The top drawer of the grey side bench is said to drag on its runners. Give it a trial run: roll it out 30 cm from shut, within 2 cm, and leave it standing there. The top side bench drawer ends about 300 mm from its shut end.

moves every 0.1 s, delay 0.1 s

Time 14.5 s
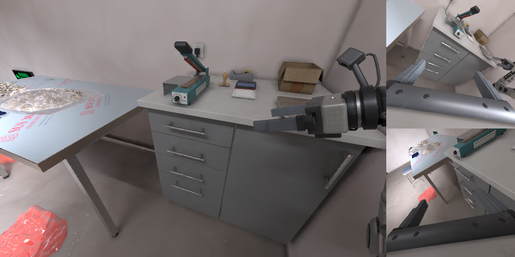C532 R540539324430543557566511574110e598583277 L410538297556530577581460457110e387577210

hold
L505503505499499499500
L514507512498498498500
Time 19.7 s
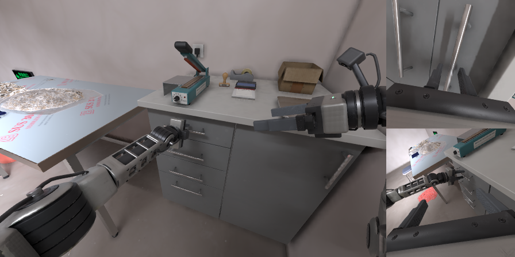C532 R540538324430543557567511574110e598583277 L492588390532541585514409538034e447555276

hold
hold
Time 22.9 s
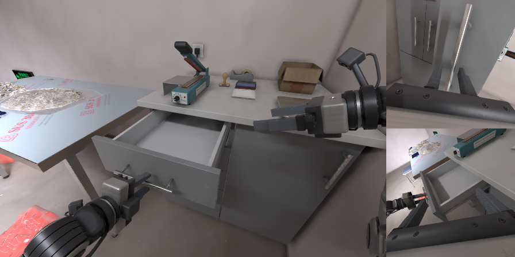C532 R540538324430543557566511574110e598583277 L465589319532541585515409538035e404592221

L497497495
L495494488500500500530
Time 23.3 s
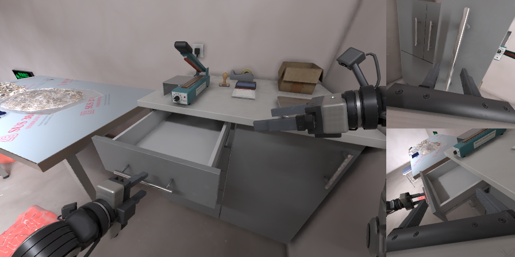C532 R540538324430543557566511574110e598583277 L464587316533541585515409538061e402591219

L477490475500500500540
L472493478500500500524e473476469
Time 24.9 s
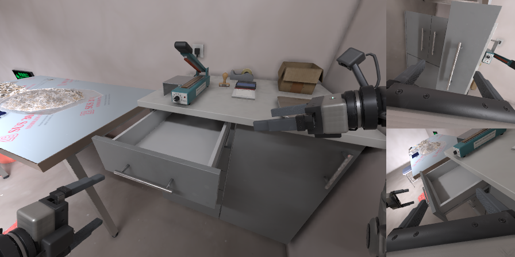C532 R540539324430543557566511574110e598583277 L442582301532541585515409538110e384572196

done
